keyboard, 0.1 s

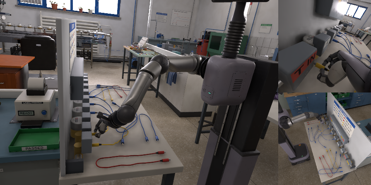R -143 464 734, -51 85 -15, -29 0 96, 2, tips 14 26 91, 16 44 92, 6 37 58, -8 34 51. Base. Camera 1352, 3 32 95, 99 -10 0

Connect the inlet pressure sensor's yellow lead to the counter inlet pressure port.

> x2
